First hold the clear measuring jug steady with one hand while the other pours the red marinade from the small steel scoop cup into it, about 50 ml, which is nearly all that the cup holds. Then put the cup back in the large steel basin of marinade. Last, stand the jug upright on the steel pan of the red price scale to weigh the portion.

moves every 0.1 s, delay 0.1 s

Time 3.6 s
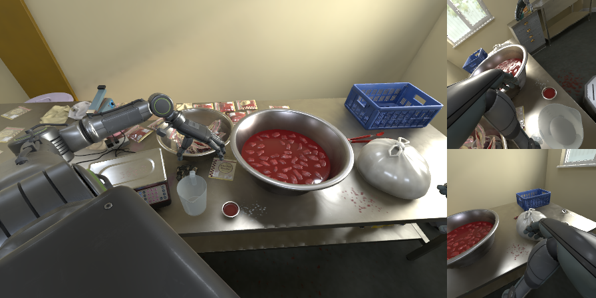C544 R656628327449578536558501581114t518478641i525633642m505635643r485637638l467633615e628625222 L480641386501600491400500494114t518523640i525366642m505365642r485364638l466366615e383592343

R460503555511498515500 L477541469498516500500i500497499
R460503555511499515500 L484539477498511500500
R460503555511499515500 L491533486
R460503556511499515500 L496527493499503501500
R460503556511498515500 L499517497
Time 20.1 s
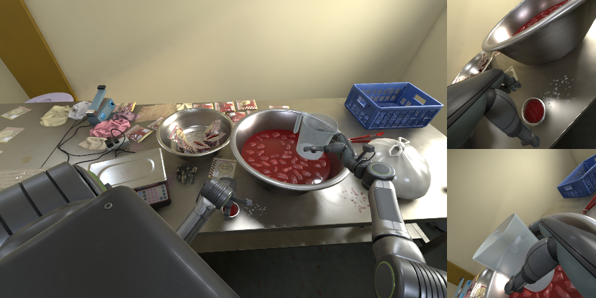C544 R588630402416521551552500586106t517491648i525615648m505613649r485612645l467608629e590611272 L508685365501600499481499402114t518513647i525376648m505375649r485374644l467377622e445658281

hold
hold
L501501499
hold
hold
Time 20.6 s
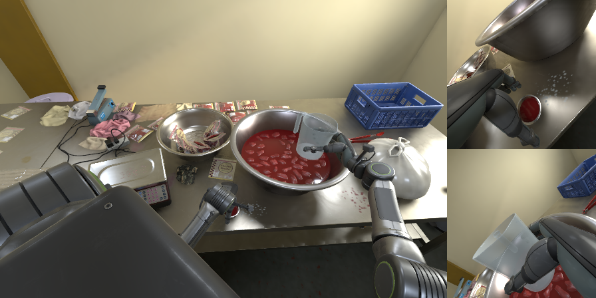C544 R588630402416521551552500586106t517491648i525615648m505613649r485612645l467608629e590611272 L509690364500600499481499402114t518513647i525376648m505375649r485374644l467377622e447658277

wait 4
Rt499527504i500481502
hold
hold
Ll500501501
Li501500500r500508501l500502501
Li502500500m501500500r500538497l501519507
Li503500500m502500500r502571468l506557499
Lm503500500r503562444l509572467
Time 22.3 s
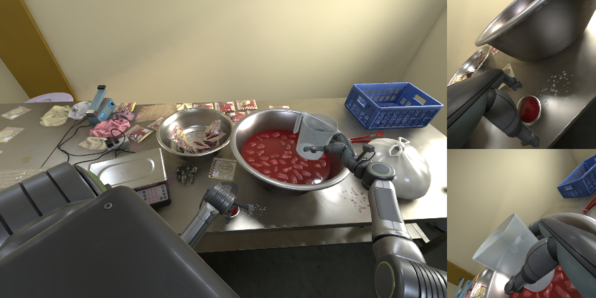C544 R588630402416521551552500586106t517491648i525615649m505613649r485612644l467608629e590611272 L509690365500600499481499402114t518513647i528379649m508375649r488452580l474454574e447658277

hold
hold
Ll500500499
L500500499t499492501i500502500m500503500
L500504499t499488501i500505500m500507500l500500499
Rr500495500l501498500 L500509499501500500500t500487501i501507499m500510500
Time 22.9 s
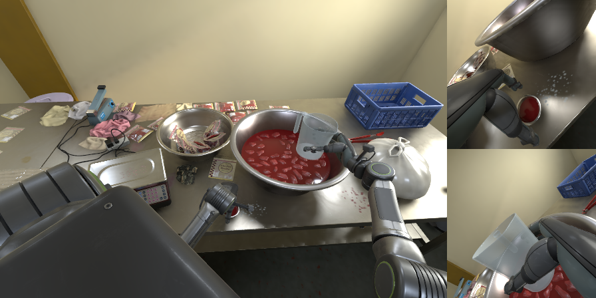C544 R588630402416521551552500586106t518491648i525615649m505613649r485612645l466608629e590611272 L509690365500600499481499402110t518508648i527383651m508377649r488452579l475454571e447658277

L500514499t500494500i501504498m500510500
Rl501500500 L500517499t500495500i501503498m500510500
L500517499i500501499m500505500
L500515499t500497500i500504500m500504500
L500512499t500494500i500502500
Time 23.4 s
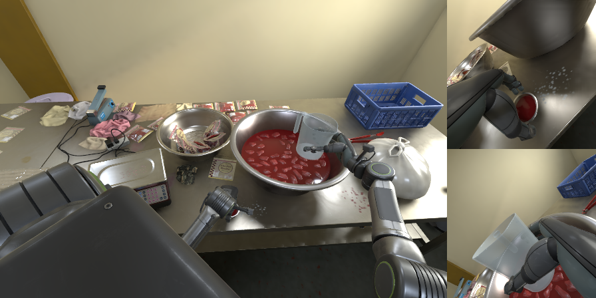C544 R588630402416521551552500586106t518490648i525615649m505613649r485612645l467608629e590611273 L509697365500600500481500402088t518496648i528390649m508391649r488452579l475454571e447658276

Rl500498501 L500508499t500499500m500501500
Lt500501500i500501500m500501500
L500501498
hold
hold
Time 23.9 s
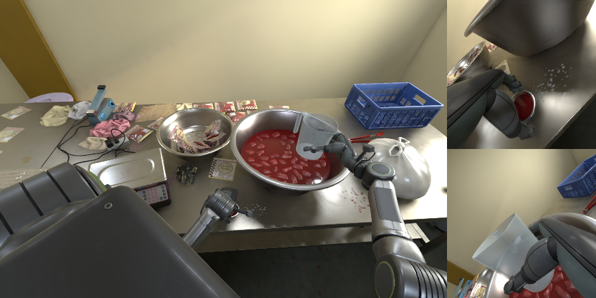C544 R588630402416521551552500586106t518490648i525615649m505613649r485612645l467607630e590611272 L509700365500600500481500402084t518495648i528393649m508393649r488452579l475454571e447658275

hold
Lt500498500i500501500m500501500
Lt500495500i500504500m500505500
Rt497527504 Lt500492500i500508500m500508500
Lt500490500i500510500m500510500
Lt500489500i500510500m500511500
Lt500489500i500510500m500511500
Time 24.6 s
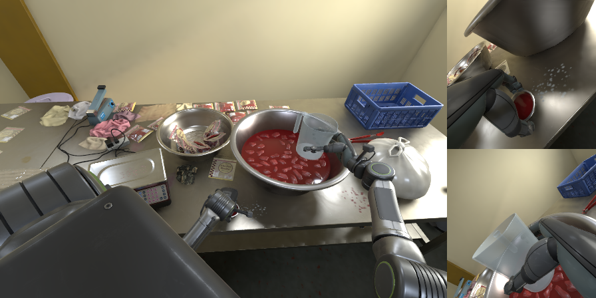C544 R588630402416521551552500586106t518490648i525615649m505613649r485612645l467607630e590611272 L509700365500600500481500402068t518487648i528401649m508401649r488452579l475454571e447658275

Lt500501500i500500499m500499500
Lt500494499i500502499m500502499r500500498l500499498
Lt501484498i499508499m500508498r500500496l501500497
Lt501480497i499511499m500511498l501499497
Lr500500496l501499497
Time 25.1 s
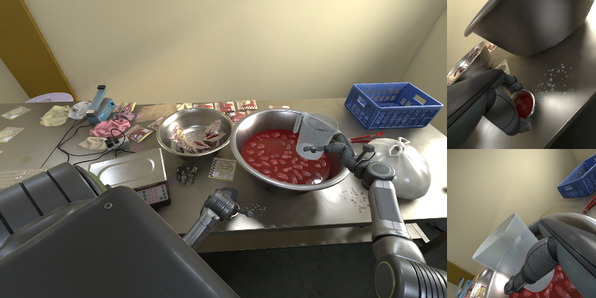C544 R588630402416521551552500586106t518490648i525615649m505613649r485612645l467607630e590611272 L509700365500600500481500402055t518480648i528407649m508407649r488452576l475453569e447658275

Lt501481497i499510499m500510498r500500497l501499497
Lr500500497l500499497
Li499510499r500499497l500500497
hold
Lt501480497r499499497l500499497
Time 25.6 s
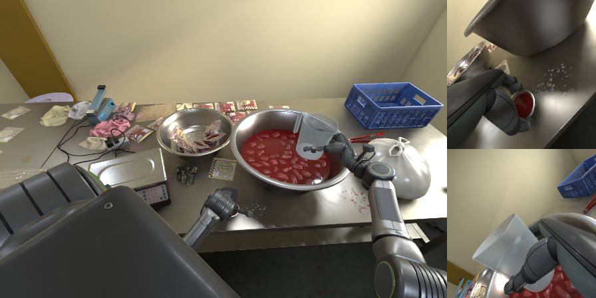C544 R588630402416521551552500586106t518490648i525615649m505613649r485612645l467607630e590611272 L509700365500600500481500402054t518481648i529408649m508409649r489452571l475452564e447658275

hold
Li499510499r500499497l500499498
hold
hold
L500495499m500510498r499498499l500499499
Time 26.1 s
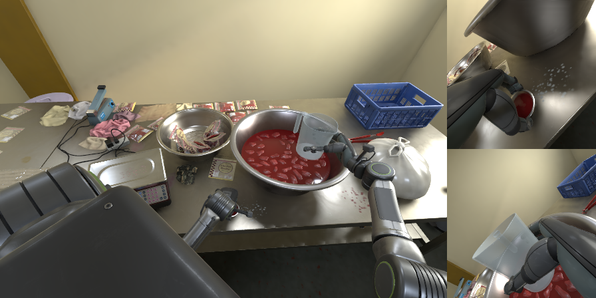C544 R588630402416521551552500586106t518490648i525615649m505613649r485612645l467607630e590611272 L509700365500600500481500402054t517480648i529408649m508409649r488450567l474451561e447658275

L499491499
L499484499500501500500
L499477499500502500500
L498468499500505500500
L497458500500508500500
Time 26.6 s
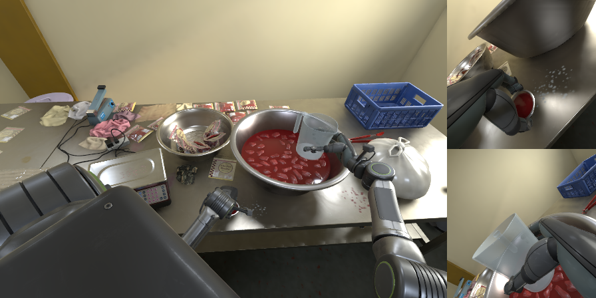C544 R588630402416521551552500586106t518490648i525615649m505613649r485612645l467607630e590611272 L509697365500600500481500402054t517481648i529409649m508409649r488449566l474450560e446658276

L496449502500512500500
L496442504500516500500
L497436507500519500500
L499432509499521500500
Rt497527504m500487500r501494501 L502430512499522500500
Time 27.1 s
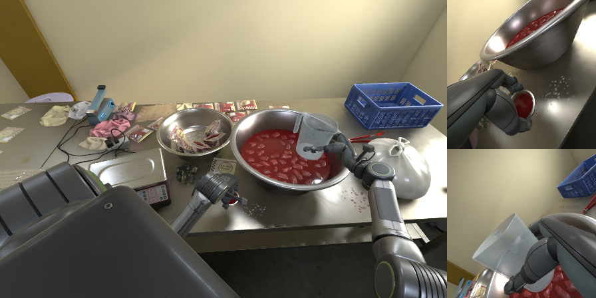C544 R588630402416521551552500586106t518490648i525615649m505613649r485612645l467607630e590611273 L507676366500600501464501407054t517481648i529409649m508409649r488449566l474450560e439656288

L505430515499522500500
L510431518499521501500
Rr501496500 L514432520499520500500
L519433523500518500500
L523435525500517500500
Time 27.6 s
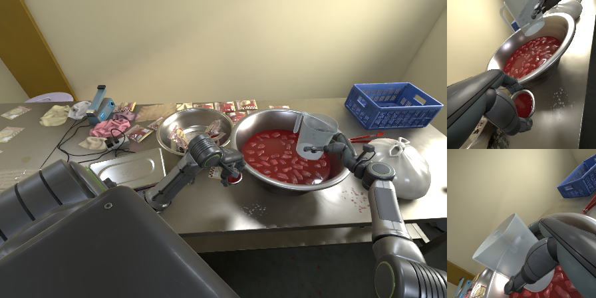C544 R588630401416521551552500586106t517490648i525615649m505613650r485612645l467607630e590611272 L510649373500600500438500421054t517481648i529409649m508409649r488449566l474450560e430644323

L527438526500515500500
L531440527499514500500
L535444527499513500500
L539446528500512499500
L543450527500510499500
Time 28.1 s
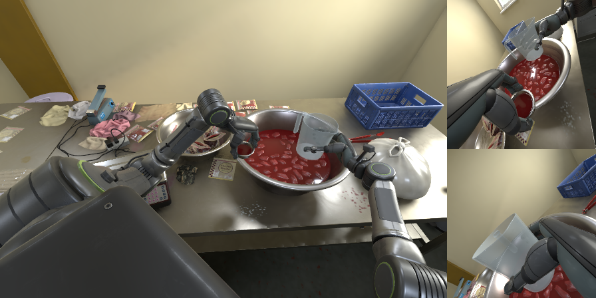C544 R585632402416521551552500585106t517490648i525615649m505613650r486612645l467607630e587613272 L518627384499600500423500437054t517481648i529409649m508409649r488449566l474450560e434627352

L546452526500509499500
L550457524500507500500
L554460522501506500500
L558465519501505500500
L561469516
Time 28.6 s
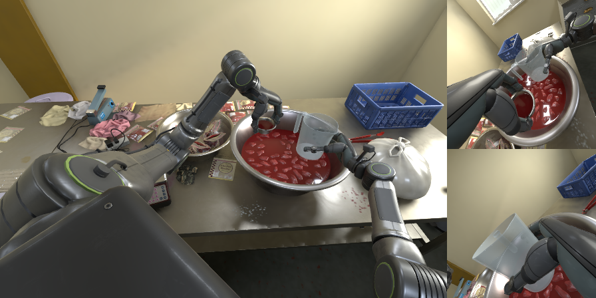C544 R585632402416521551552500585106t517490648i525615649m505613650r486612645l467607630e586613272 L536609396500600499415499447054t517481648i529409649m508409649r488449566l474450560e458614365

L564475511501502499500
L565481506
L566487499
L566492493501498500500
L564497488502497500500
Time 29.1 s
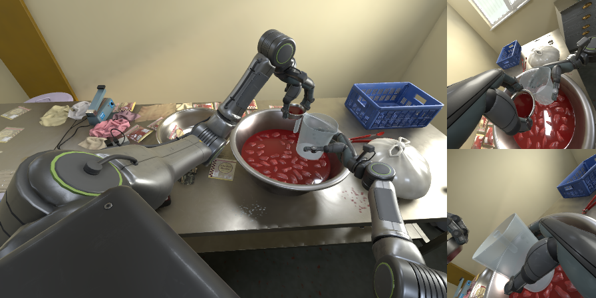C544 R587636400417521551553500585106t517490648i525615649m505613650r486612645l467607630e588617271 L564603400500600499413499450054t517481648i529409649m508409649r488449566l474450560e489609364

L560501483502496500500
L551504481502496499500
L542506481
L531506484501497499500
L522505487
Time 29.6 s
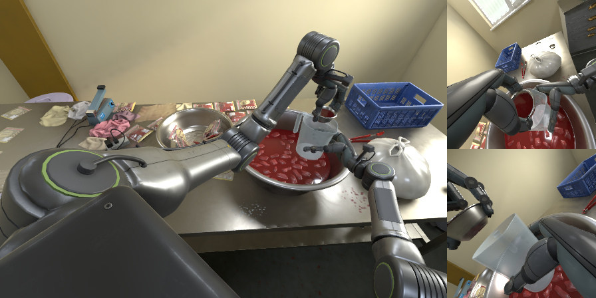C544 R587636401417521551553500585106t517490648i525615649m505613650r486612645l467607630e587617271 L586603396499600499415499447054t517481648i529409649m508409649r488449566l474450560e510607355

L513502491
hold
hold
hold
hold
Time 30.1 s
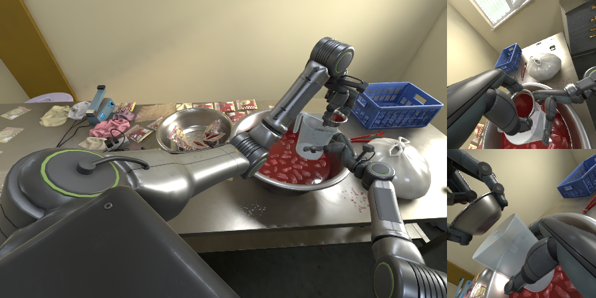C544 R587636401417521551553500585106t517490648i525615649m505613650r486612645l467607630e587617271 L593605392500600500416500445054t517481648i529409649m508409649r488449566l474450560e515607351

hold
hold
L499499498
hold
hold
